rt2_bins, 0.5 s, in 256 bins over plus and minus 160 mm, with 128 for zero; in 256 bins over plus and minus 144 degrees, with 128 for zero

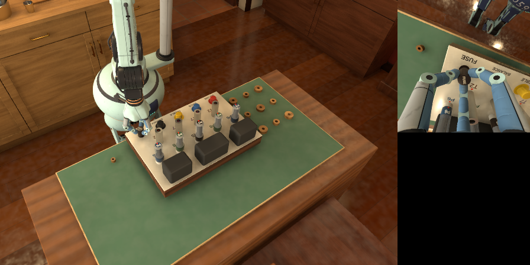R 279 -118 104, 0 0 -100, 14 99 0, 19, tips 0 -17 145, 16 9 146, -15 9 146. Base. Camera 1017 -381 999, -52 38 -77, 56 83 3

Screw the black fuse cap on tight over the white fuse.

0 128 128 128 128 128 74 247 128 128 128 128 128 128 129 127 128 128 128 128
